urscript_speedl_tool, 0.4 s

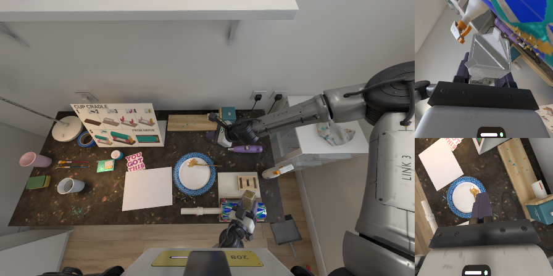R 16 562 228, -69 70 18, 25 0 97, 0. L 185 670 -45, 56 34 76, -76 56 31, 45. Base. Head 0 69. Camera 864, 0 93 36, 100 0 0

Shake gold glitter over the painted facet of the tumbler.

speedl(in_tool([0.000, 0.000, 0.000, 0.00, 0.00, 0.00]), a=5) # right
rq_move(255) # right
speedl(in_tool([-0.004, 0.003, 0.003, -0.05, 0.14, -0.28]), a=5) # left
rq_move(161) # left
set_base([0.000, 0.000, 0.000])
set_head([0.00, 0.00])
